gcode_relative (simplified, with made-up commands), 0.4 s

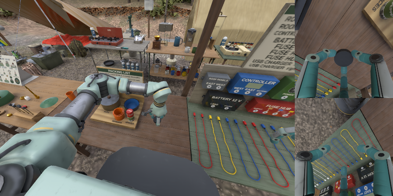R 313 -412 346, 0 0 -100, 94 34 0, 77, tips 0 -47 147, 41 24 146, -40 23 146. L 450 31 140, 0 0 -100, 33 94 0, 45, tips 0 30 146, 27 -15 146, -27 -15 146. Base. Head 13 45. Camera 106 17 672, 69 15 -71, 22 -98 0

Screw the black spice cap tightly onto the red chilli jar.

T1 G91 G1 X-0.1 Y0.8 Z0.3 A0.0 B0.0 C0.0 S77.9
T2 G91 G1 X16.0 Y94.3 Z17.2 A-0.2 B-0.3 C21.0 S29.8
